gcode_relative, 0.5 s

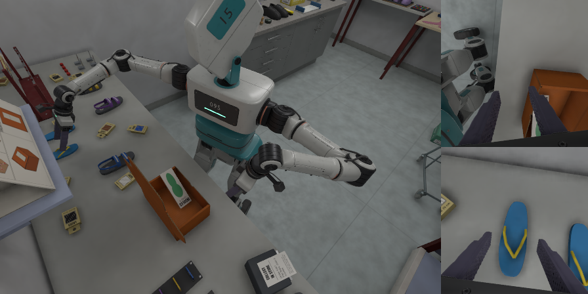R 518 -630 892, 44 -15 -88, -32 -95 0, 80. L 336 211 1017, 0 -32 -95, 100 -1 1, 50. Base. Camera 738 348 1730, -58 -30 -76, -52 85 6

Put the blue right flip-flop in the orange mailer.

T1 G91 G1 X29.1 Y-11.0 Z-50.3 A0.2 B0.3 C0.0 S75.7
